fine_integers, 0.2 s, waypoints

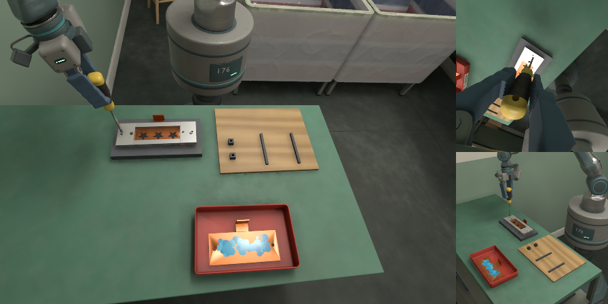R 347 -458 185, 10 21 -97, -99 14 -7, 30. Base. Camera 818 -426 604, -41 33 -85, 47 88 11
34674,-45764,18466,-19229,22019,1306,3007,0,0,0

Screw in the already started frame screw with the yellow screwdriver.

34666,-45724,18144,-19240,22039,1281,2186,4,6,0
